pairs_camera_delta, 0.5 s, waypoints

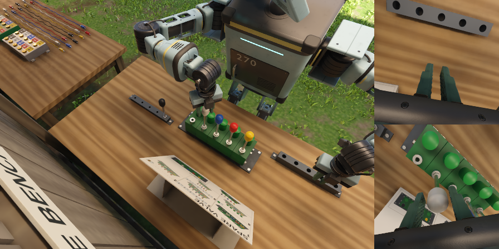R 72 -52 817, 5 52 85, 96 -27 11, 42. L 473 195 724, 2 52 85, 80 50 -33, 14. Base. Camera 904, -3 -52 -85

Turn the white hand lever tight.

R: position x=+0 y=+0 z=+0 rotation rx=-3.2 ry=-32.8 rz=-53.8 | L: position x=+0 y=+0 z=+0 | base forward=+0 left=+0 turn_left=+0.0
